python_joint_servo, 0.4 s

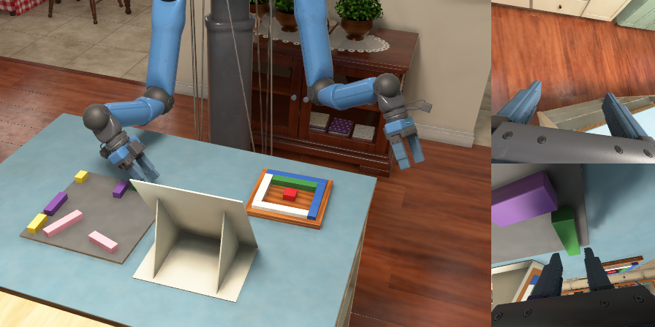R joints 35 12 102 45 -109 -75, 499 -329 56, 36 57 -74, -84 54 0, 35. L joints 20 14 110 0 -84 -154, 599 402 106, 60 22 -77, 62 -74 27, 94. Torso joints 612. Base. Camera 1862 -331 1031, -81 16 -56, 18 98 2
right.servo_j([0.617, 0.202, 1.782, 0.790, -1.905, -1.313])
right.gripper.move(0.035)
left.servo_j([0.343, 0.243, 1.913, -0.005, -1.459, -2.693])
left.gripper.move(0.094)
torso.move(0.612)
base.move(0.000, 0.000, 0.000)

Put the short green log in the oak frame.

right.servo_j([0.617, 0.197, 1.770, 0.782, -1.892, -1.327])
